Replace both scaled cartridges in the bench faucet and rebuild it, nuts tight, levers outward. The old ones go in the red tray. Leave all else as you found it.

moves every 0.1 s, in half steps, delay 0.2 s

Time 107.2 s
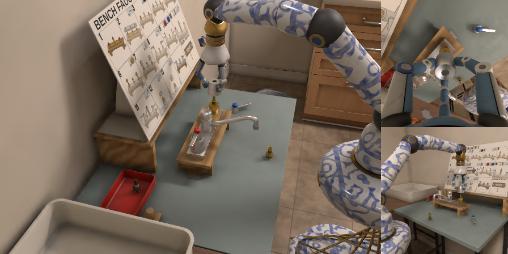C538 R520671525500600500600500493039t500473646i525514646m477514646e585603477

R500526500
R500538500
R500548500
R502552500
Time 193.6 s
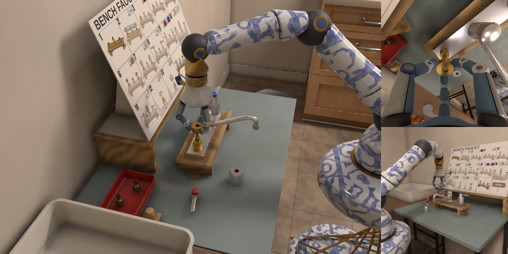C538 R504678477500600500600500508030t500478646i521512646m480512646e583611495

R498510498
R500516498
R500526500e497510512
R500534502
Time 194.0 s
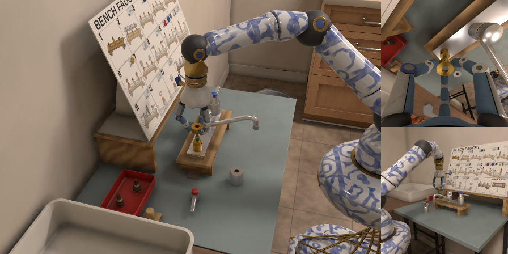C538 R504679477500600500600500508030t500478646i521512646m480512646e583611495

R500538500
R502538500
R500532500
R500522500
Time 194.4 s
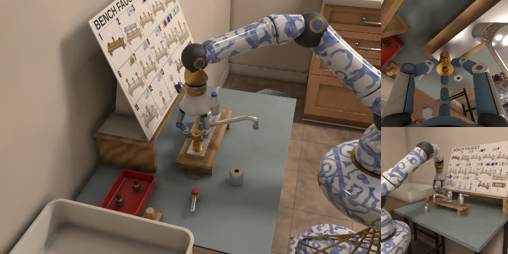C538 R504686476500600500600500508030t500478646i521512646m480512646e582613497

hold
Rt500511495i486491493m512492494
Rt500513494i484490492m514491493
Rt500514494i483489491m516490492
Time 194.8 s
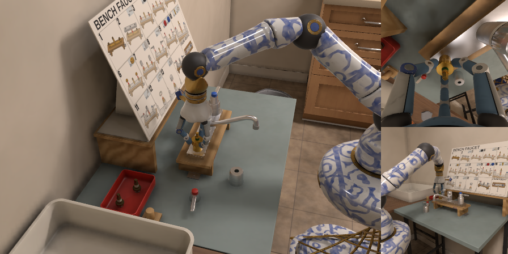C538 R504691476500600500600500508030t500478646i521512646m480511646e581615498

Rt500515493i482489490m517490491
Ri482489491
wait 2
R500500500500544500500
R500500500500592500500
R502498500500610498500
R502498500500610498500
R502498500500610498500
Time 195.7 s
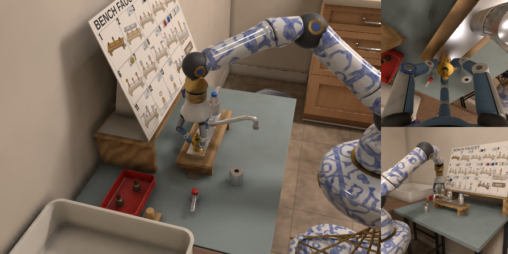C538 R504691477500600500597500476030t500478646i521512646m480512646e582613496

R502496500500610498500
R502496500500610498500
R502496500500610498500
R502498498500610498500
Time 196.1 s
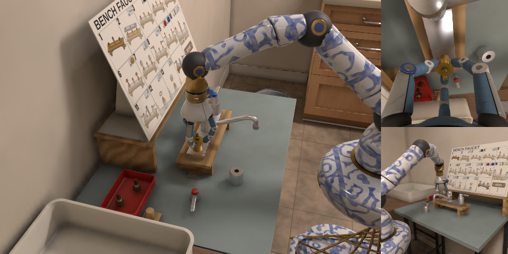C538 R504690477500600500548500412030t500478646i521512646m480511646e582610491

R502498498500610498500e500492482
R502496498500610498500
R502498498500610498500
R500498498502610498500
